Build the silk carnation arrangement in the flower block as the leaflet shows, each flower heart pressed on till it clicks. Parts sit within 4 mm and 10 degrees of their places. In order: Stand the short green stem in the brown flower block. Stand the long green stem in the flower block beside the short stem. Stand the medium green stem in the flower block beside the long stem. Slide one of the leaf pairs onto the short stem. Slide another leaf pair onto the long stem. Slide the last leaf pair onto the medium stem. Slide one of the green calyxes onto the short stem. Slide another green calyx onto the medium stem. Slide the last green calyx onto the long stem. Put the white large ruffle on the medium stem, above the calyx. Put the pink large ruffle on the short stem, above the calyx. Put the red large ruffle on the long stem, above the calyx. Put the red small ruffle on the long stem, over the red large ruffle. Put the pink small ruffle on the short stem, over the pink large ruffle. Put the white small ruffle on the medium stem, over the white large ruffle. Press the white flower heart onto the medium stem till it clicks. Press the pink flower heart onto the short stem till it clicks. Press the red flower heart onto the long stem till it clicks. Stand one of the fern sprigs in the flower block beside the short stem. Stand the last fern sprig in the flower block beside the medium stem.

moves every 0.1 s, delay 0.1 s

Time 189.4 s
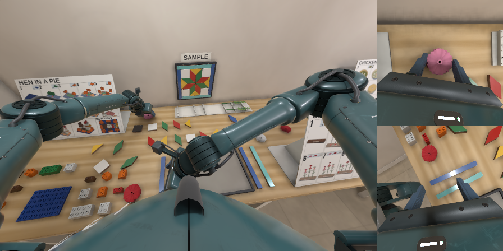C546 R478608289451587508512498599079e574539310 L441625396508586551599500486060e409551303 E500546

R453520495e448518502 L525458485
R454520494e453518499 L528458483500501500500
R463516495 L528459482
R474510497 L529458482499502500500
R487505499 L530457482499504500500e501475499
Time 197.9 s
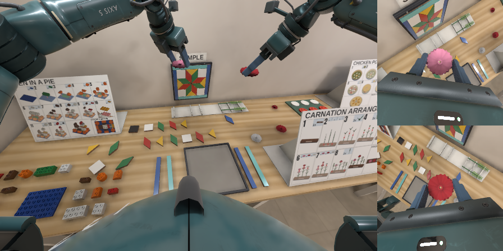C546 R551547362461587530560499580060e613520284 L494547380531586540579500438060e424515306 E500546

B500482496
B500480496
B499478496
B499477495
B499475495
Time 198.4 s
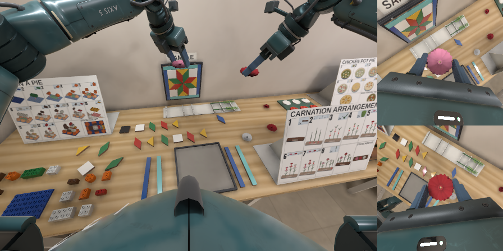C546 R551547362461587530560499580060e613520284 L494547380531586540579500438060e424515306 E500546

B500474495
B500472495
B499471494
B499470493
B499469493
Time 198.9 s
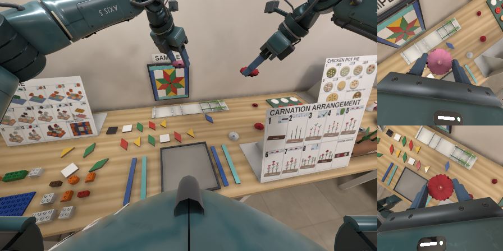C546 R551547362461587530560499580060e613520284 L494547380531586540579500438060e424515306 E500546

B499467494
B499466493
B500465493
B500464493
B499463493
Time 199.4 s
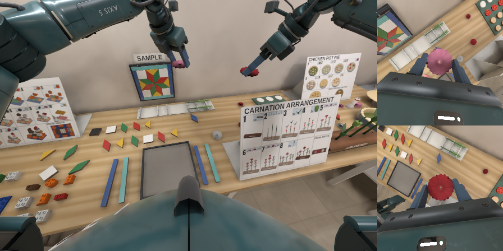C546 R551547362461587530560499580060e613520285 L494547380531586540579500438060e424515306 E500546

B499462492
B499462492
B499461492
B499461492
B499460492
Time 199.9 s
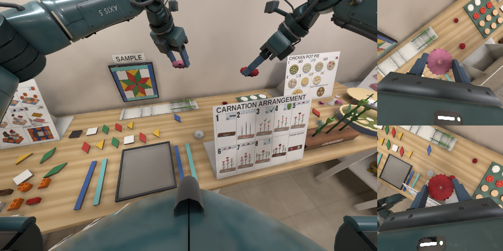C546 R551547362461587530560499580060e613520284 L494547380531586540579500438060e424515306 E500546

B499460492
B499460492
B499460491
B499460491
B499460492
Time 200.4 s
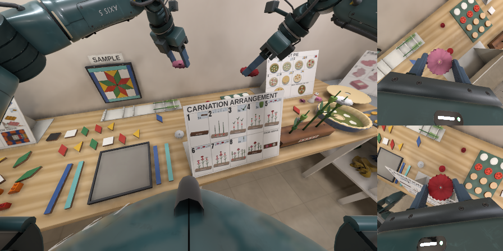C546 R551547362461587530560499580060e613520284 L494547380531586540579500438060e424515306 E500546

B499460492
B499460492
B499461492
B499461492
B499462492
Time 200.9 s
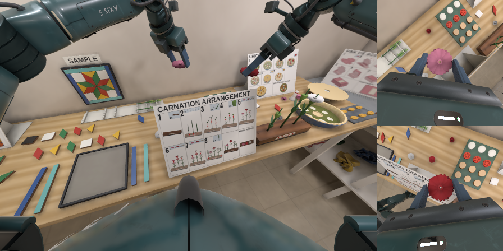C546 R551547362461587530560499580060e613520284 L494547380531586540579500438060e424515306 E500546

B499463493
B499464493
B499464493
B499465493
B499466493
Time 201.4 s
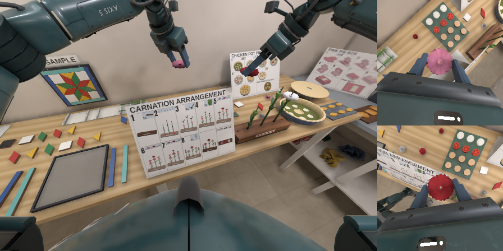C546 R551547362461587530560499580060e613520284 L494547380531586540579500438060e424515306 E500546

B499467493
B499469493
B499470494
B500471494
B500472494
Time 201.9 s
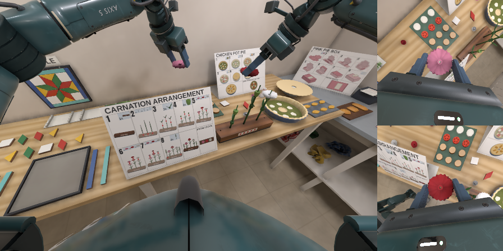C546 R551547362461587530560499580059e613520284 L494547380531586540579500438060e424515306 E500546

B499474495
B499476495
B499477495
B500479496
B500481496
